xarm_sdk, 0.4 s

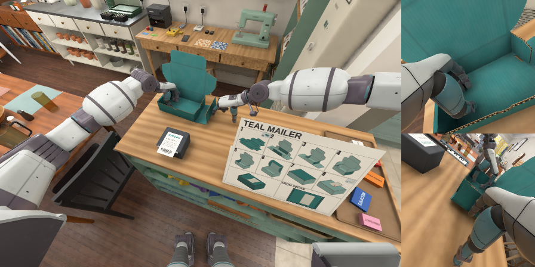R 641 -124 34, 10 9 -99, 36 92 12, 72, tips 21 -10 153, 22 111 157, 9 54 93. L 756 162 22, -5 -11 -99, -92 39 0, 33, tips 21 -31 153, 30 -84 154, 6 -84 152. Base. Head 0 56. Camera 106 -3 647, 56 0 -83, 0 -100 0
right.set_servo_cartesian([640.9, -123.8, 33.9, 173.0, 3.7, 158.1])
right.set_gripper_position(517)
right.move_thumb(21.3, -10.2, 152.9)
right.move_index(22.3, 110.9, 157.2)
right.move_middle(8.8, 54.3, 93.2)
left.set_servo_cartesian([756.4, 161.8, 22.4, -179.9, -6.9, -112.9])
left.set_gripper_position(236)
left.move_thumb(21.4, -30.6, 152.5)
left.move_index(30.0, -83.7, 154.0)
left.move_middle(6.0, -84.3, 152.3)
base.move(0.0, 0.0, 0.0)
head.move(0.0, 56.0)

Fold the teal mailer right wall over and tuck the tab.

right.set_servo_cartesian([661.4, -80.8, 47.5, 167.3, 3.1, 157.4])
right.set_gripper_position(271)
right.move_thumb(21.3, 18.8, 155.8)
right.move_index(22.6, 93.6, 157.0)
right.move_middle(8.8, 53.3, 89.2)
left.set_servo_cartesian([754.4, 162.5, -4.7, -180.2, -7.9, -112.9])
left.set_gripper_position(120)
left.move_thumb(21.5, -35.1, 152.6)
left.move_index(30.0, -82.6, 154.2)
left.move_middle(6.2, -84.1, 154.2)
base.move(0.0, 0.2, 0.0)
head.move(0.0, 55.9)
